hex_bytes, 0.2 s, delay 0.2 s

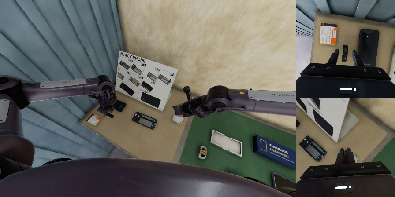R 169 538 319, -18 85 50, 94 0 34, 10. L -272 609 335, -34 93 16, 42 0 91, 44. Base. Head 5 54. Camera 1509, 0 81 58, 100 0 0

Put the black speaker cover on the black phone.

800800800800800800FFA7997F28F5800800800B8C800800800800800
